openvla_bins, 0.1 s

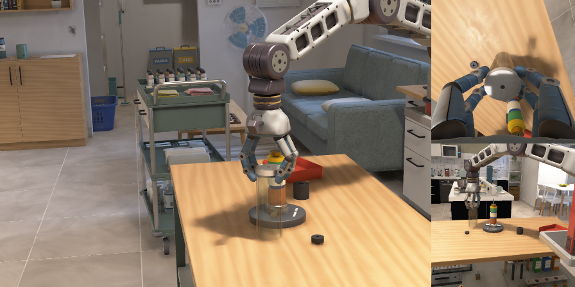R 116 68 1527, 4 97 23, -90 -7 42, 40, tips 19 -30 146, 18 26 146, -18 26 146, -18 -30 146. Camera 572, -3 -97 -23

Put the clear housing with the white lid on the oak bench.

128 130 129 128 128 128 51 128 128 128 128 128 128 128 128 128 128 128 128
